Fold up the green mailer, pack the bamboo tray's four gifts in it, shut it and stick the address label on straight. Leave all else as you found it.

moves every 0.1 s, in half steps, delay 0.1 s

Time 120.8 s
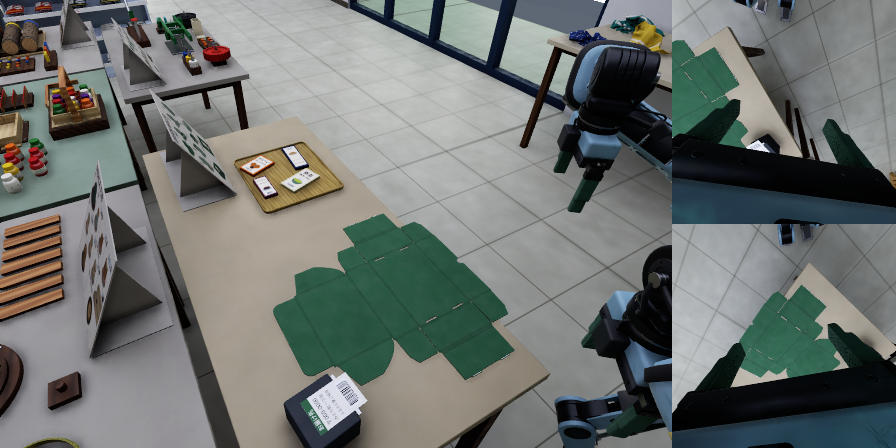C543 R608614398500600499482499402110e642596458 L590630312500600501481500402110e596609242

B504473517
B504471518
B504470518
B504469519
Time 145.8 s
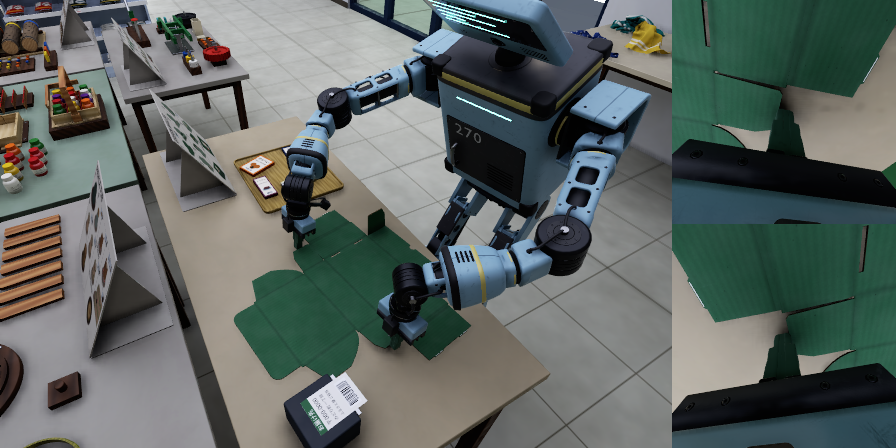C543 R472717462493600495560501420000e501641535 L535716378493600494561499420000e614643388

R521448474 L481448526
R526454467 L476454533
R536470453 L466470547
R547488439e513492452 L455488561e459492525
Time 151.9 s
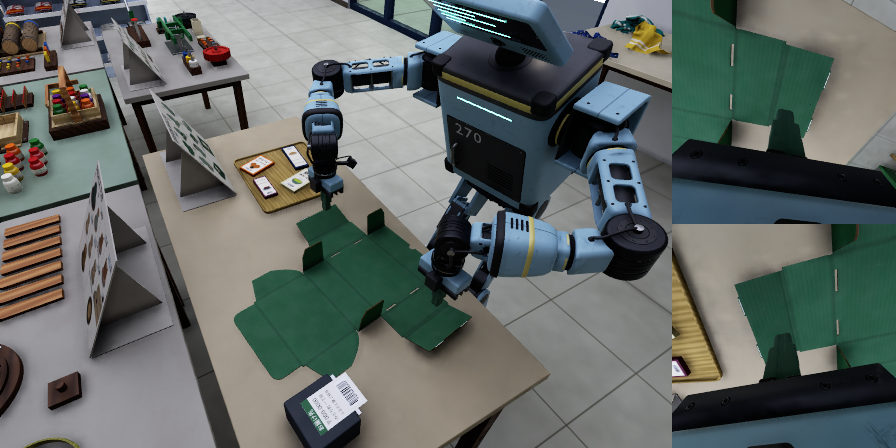C543 R494698483501600500561499420000e496630559 L561698394500600500560500420000e636633377

R581514530500450500500 L489504582494500509536
R598518538500440500500 L479504598494500509500
R596516537500442500500e502504519 L468506591495500505537
R595518535500442500500e501504513 L451514579e425510531
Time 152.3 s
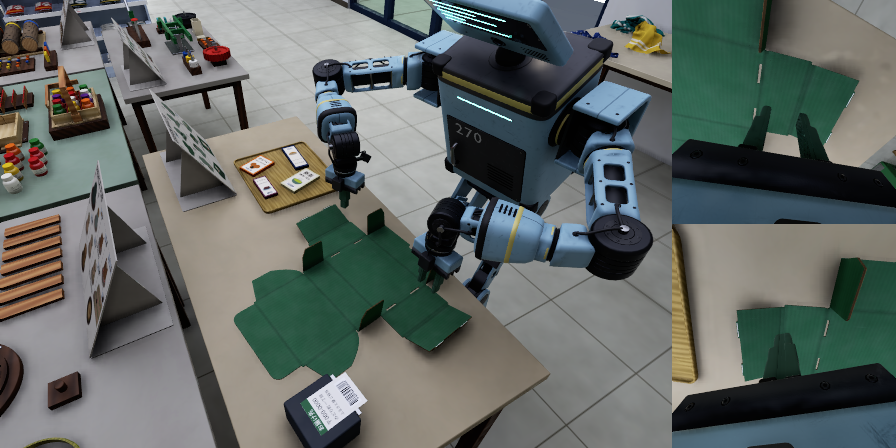C543 R513702490500600500587500451000e497631564 L556699413494600495560500420049e628636380

R595516535500442498500e503508507 L435518567501500496530e416510542
R595516535500440498500e502512499 L426516561503500495500e414512550
R592518530500438500500e501514486 L426518563503500495529e417514556
R576526508500428500500e498516465 L426520561503500495500e420516561
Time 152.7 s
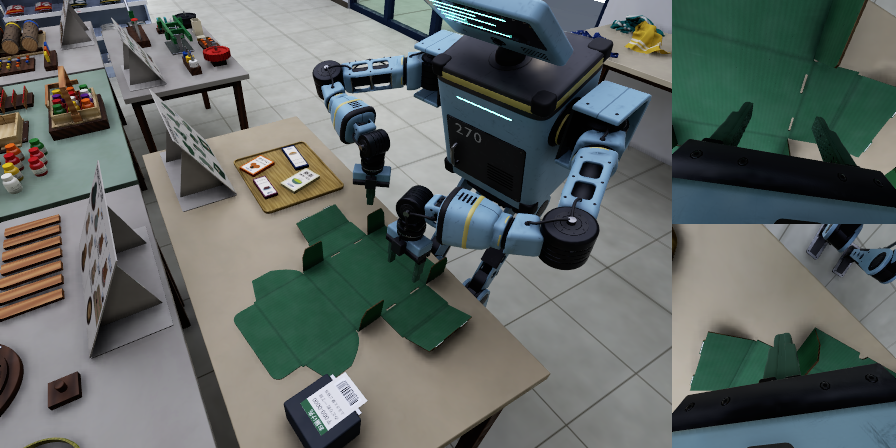C543 R534706497500600500600500495000e497634564 L541703427498600497560499420093e609638390

R553532484500418498500e498514446 L427522557503500497517e427516567
R535538465500414498500e501514436 L440542545502500499500e444524561
R524536460498422500500e504510439 L460560532502500499500e464530549
R514522475500452500500e503506462 L482564514
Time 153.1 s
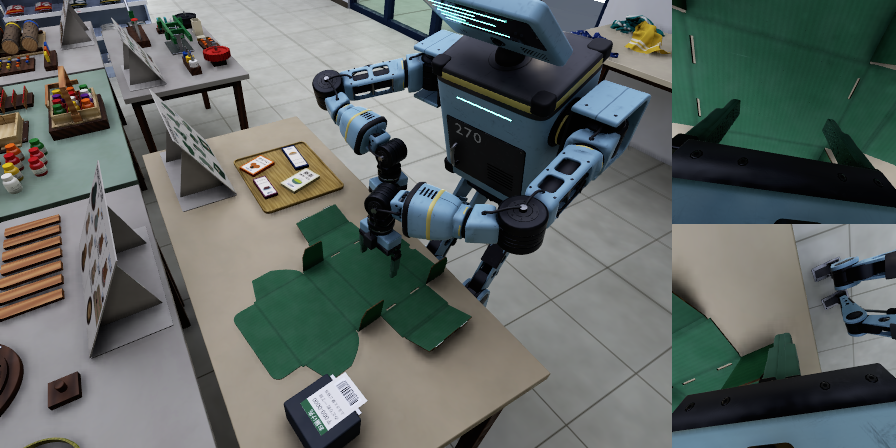C543 R543714492500600500584500554000e497637551 L528712437501600499560498420110e596644404

R504504491500484500500 L495554503
L500542500
R500500500 L502534500
L500518498
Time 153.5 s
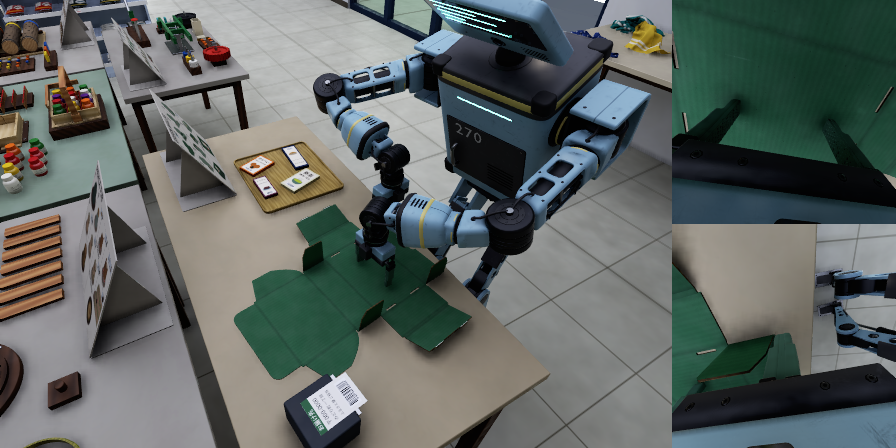C543 R543714490500600500580500560000e498637549 L527720438500600499560499420109e595648407

R500502500500500500500
hold
R498500500 L502512499497500497500
hold
hold
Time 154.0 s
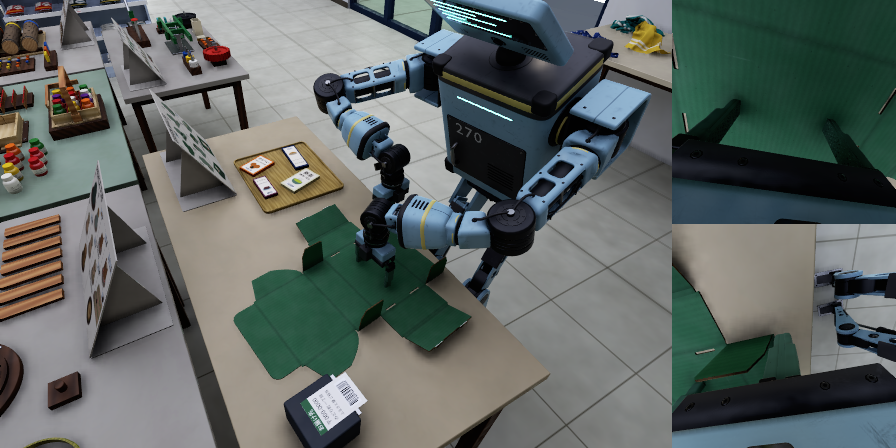C543 R544714490500600500580500560000e498637549 L527721438499600500560500420110e596648406

hold
R496500499
hold
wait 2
R487480493
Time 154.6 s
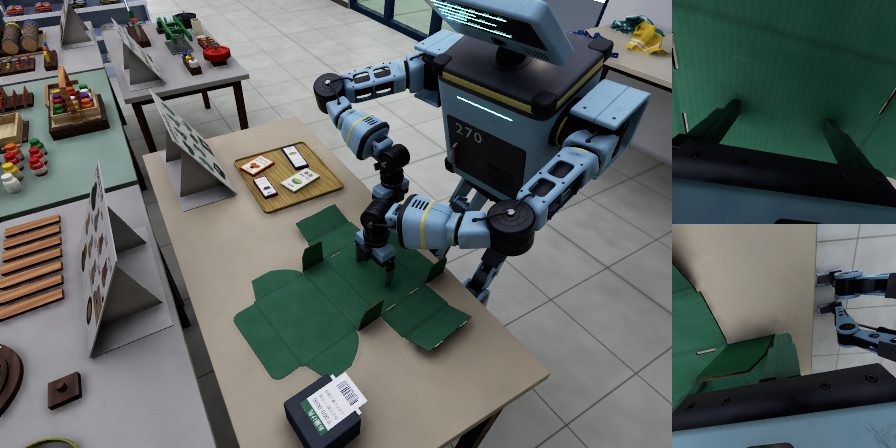C543 R543714490500600500580500560000e498637549 L527721438499600500560500420110e596648406

R477460486
R472456481
R470460479
R465464473
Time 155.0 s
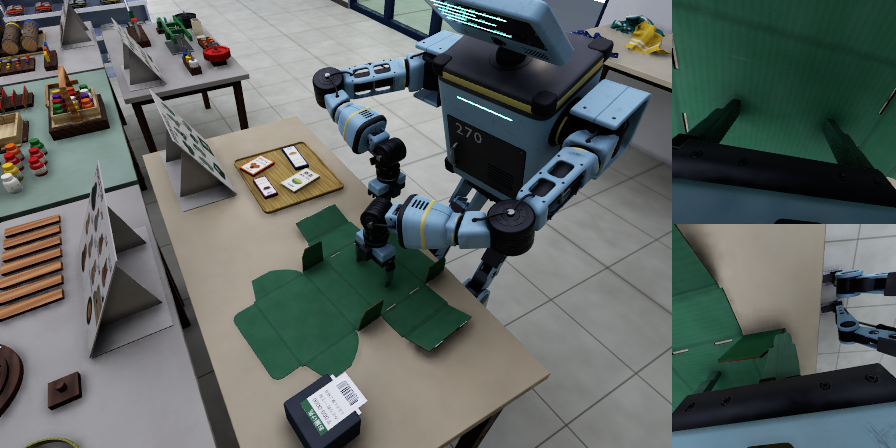C543 R538705487501600500580499560000e497631550 L527721438499600500560500420110e596648406

R460468470
R456476467
R455484465
R453494464
